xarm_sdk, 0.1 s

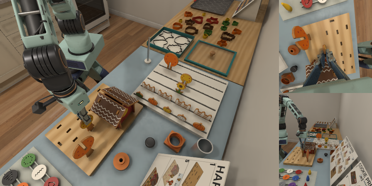R 258 -428 120, 0 0 -100, -93 37 0, 7. Base. Camera 512 -628 609, -12 60 -79, 98 21 0
arm.set_servo_cartesian([257.9, -428.1, 120.4, -180.0, -0.1, -112.0])
arm.set_gripper_position(41)
base.move(0.0, 0.0, 0.0)

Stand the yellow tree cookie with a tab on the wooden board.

arm.set_servo_cartesian([258.4, -426.7, 119.9, -180.0, -0.1, -112.0])
arm.set_gripper_position(42)
base.move(-0.2, 0.0, 0.0)
